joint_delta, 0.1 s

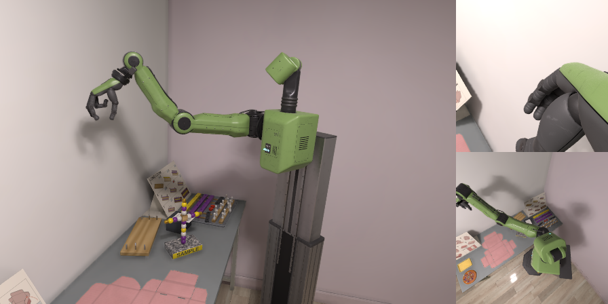R joints 87 14 59 -110 6, 682 -307 732, 1 5 -100, 95 -33 -1, 33, tips 15 22 124, 24 71 125, 7 71 125, -10 40 66. Torso joints 929. Base. Camera 948 735 895, -61 -75 -26, -79 62 6

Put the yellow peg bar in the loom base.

R419529581492519501t500500500i500500500m500500500r500500499 B500500500
